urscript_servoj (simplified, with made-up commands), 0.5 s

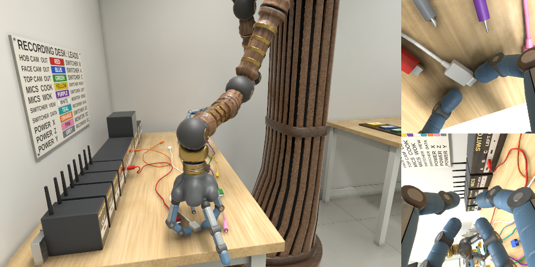R joints -54 -36 5 107 -113 -21 -13, 441 -4 176, 85 50 -15, -45 56 -69, 38, tips 0 -29 179, 29 0 179, 0 28 179, -28 0 179. L joints -10 22 71 77 -21 -85 -39, 491 588 5, 0 0 -100, -95 -32 0, 31, tips 0 26 163, 146 0 157, 0 -25 163, -146 0 157. Torso joints 599. Base. Camera 556 1164 436, -14 -96 -25, -99 15 -3
right: servoj([-0.9498, -0.6274, 0.0910, 1.8691, -1.9758, -0.3664, -0.2345])
right: rq_move(206)
right: set_thumb([0.000, -0.029, 0.179])
right: set_index([0.029, 0.000, 0.179])
right: set_middle([0.000, 0.028, 0.179])
right: set_ring([-0.028, 0.000, 0.179])
left: servoj([-0.1770, 0.3778, 1.2463, 1.3462, -0.3610, -1.4756, -0.6815])
left: rq_move(214)
left: set_thumb([0.000, 0.026, 0.163])
left: set_index([0.146, 0.000, 0.157])
left: set_middle([0.000, -0.025, 0.163])
left: set_ring([-0.146, 0.000, 0.157])
set_torso([0.599])
set_base([0.000, 0.000, 0.0000])

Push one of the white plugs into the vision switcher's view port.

right: rq_move(205)
right: set_middle([0.000, 0.029, 0.179])
right: set_ring([-0.028, 0.000, 0.178])
left: servoj([-0.1652, 0.3854, 1.2311, 1.4443, -0.3651, -1.5741, -0.7059])
left: rq_move(213)
left: set_thumb([0.000, 0.025, 0.163])
left: set_index([0.147, 0.000, 0.157])
left: set_ring([-0.147, 0.000, 0.157])
set_base([0.000, 0.000, -0.0002])
